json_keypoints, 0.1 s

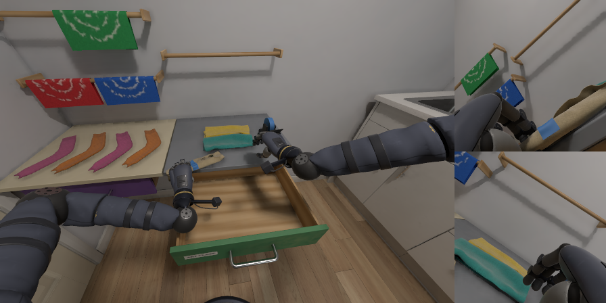R 602 -119 893, 56 27 -78, 75 22 62, 29, tips 15 25 125, 21 69 125, 4 69 125, -13 70 122, -27 72 110. L 571 161 815, 83 20 -53, -51 -12 -85, 9, tips 15 -33 124, 21 -58 127, 4 -55 125, -13 -51 122, -27 -50 109. Base. Head 0 39. Camera 135 0 1257, 78 0 -63, 0 -100 0
{"right": {"points": [534.6, -151.6, 986.3, 583.7, -124.5, 877.4, 620.8, -113.9, 907.9], "thumb": [15.1, 24.9, 124.7], "index": [20.6, 68.7, 125.4], "middle": [4.3, 69.5, 125.1], "ring": [-12.7, 69.8, 121.5], "little": [-27.4, 71.8, 109.6]}, "left": {"points": [471.9, 136.8, 878.1, 563.7, 159.4, 802.8, 578.3, 162.9, 827.1], "thumb": [15.3, -32.9, 123.8], "index": [21.1, -57.6, 126.5], "middle": [4.2, -55.4, 125.3], "ring": [-13.1, -51.1, 122.3], "little": [-27.2, -50.4, 109.1]}, "base": [0.0, 0.0, 0.000], "head": [-0.001, 0.681]}

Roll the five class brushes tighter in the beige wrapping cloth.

{"right": {"points": [535.1, -151.5, 986.1, 584.2, -124.4, 877.2, 621.3, -113.8, 907.7], "thumb": [15.3, 24.5, 124.7], "index": [20.6, 68.6, 125.4], "middle": [4.4, 68.9, 125.2], "ring": [-12.7, 69.4, 121.4], "little": [-27.7, 72.7, 109.6]}, "left": {"points": [472.4, 137.0, 875.5, 565.9, 160.0, 803.2, 576.3, 162.5, 820.2], "thumb": [17.0, -51.8, 117.3], "index": [20.1, -42.8, 121.3], "middle": [4.4, -49.6, 122.8], "ring": [-12.4, -47.7, 120.9], "little": [-27.3, -50.5, 109.1]}, "base": [-0.1, 0.0, 0.000]}
